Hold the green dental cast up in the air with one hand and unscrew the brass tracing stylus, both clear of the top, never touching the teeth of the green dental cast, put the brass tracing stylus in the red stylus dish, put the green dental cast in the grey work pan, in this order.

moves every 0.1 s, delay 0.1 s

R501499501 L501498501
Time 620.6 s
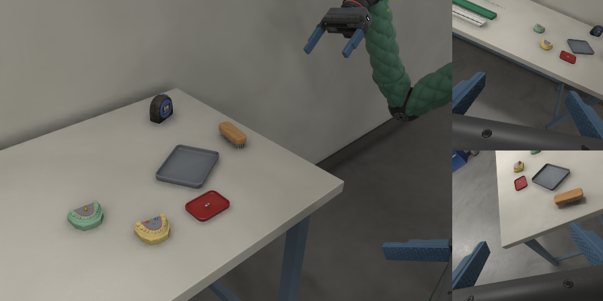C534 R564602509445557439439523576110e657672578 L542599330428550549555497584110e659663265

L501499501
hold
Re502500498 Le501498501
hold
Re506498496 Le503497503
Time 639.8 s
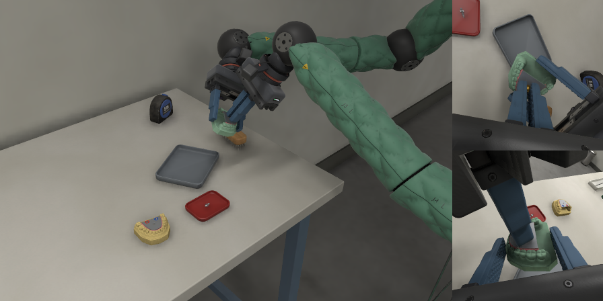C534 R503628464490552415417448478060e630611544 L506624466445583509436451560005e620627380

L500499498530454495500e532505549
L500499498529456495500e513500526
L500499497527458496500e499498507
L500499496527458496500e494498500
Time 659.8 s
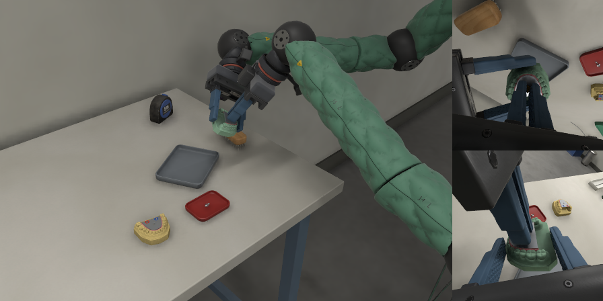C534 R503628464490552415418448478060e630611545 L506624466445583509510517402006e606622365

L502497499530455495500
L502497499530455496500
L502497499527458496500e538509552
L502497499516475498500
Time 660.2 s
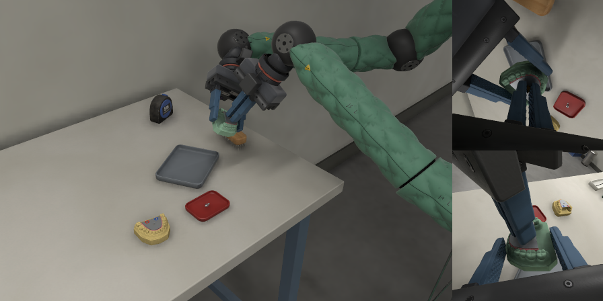C534 R503628464490552415417448478060e630612545 L506624465445583509567550445006e625629386

L501497499506491500500
L501497498501499500500
hold
L501496500499501500510
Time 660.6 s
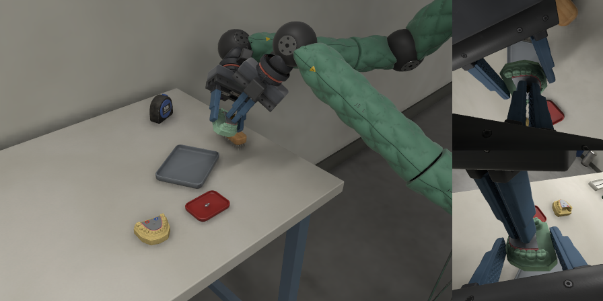C534 R503628464490552415417448478060e630612544 L506624465445583509575554461006e628629389

L501497500499501500507
L500498501497504501500
L500498501488519503500
L500498500477535504500
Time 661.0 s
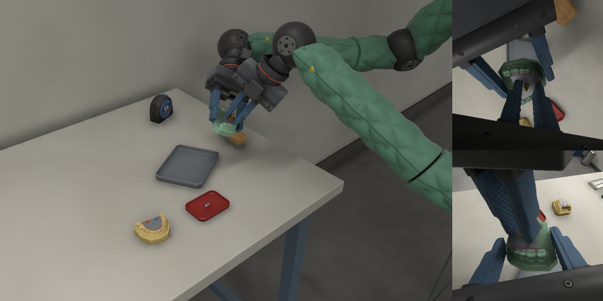C534 R503628465490552415417448478060e630612545 L506624466445583509572552454013e624628385

L500498499472543504500e451484451
L500498499471544504500
L501498499470545504500
L502498500470546504500e450471459
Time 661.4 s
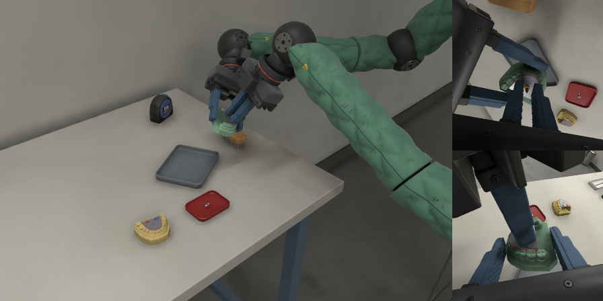C534 R503628464490552415417448478060e630611544 L506624465445583508524525406013e605621364

L502497500471545504500
L501497500471545504500
L501498500471545504500
L501498499470546504500e454459474
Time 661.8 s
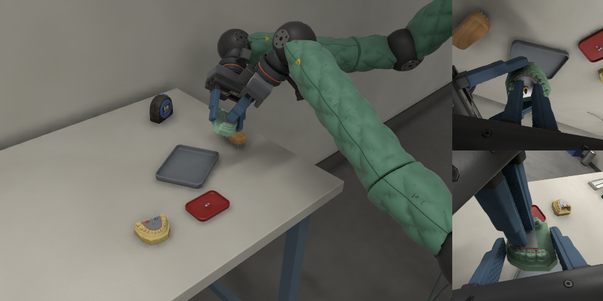C534 R503628464490552415417448478060e630611545 L506624466445583508460481410013e587608349

L501498499470546504500
L501498499470545504500
L502498500470546504500
L502498500470545504500
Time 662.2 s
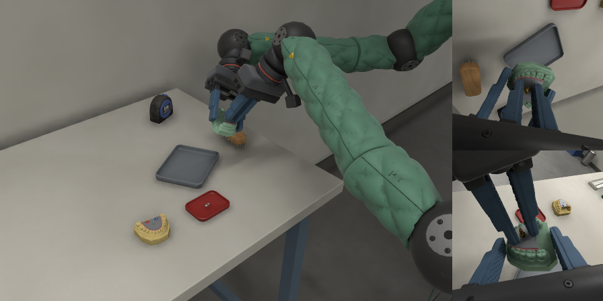C534 R503628464490552415417448478060e630612545 L506624466444583508418447479013e570590340

L501498499470545504500
L501498499471545504500e468454495
L501498499471544504500
L501498499470545504500
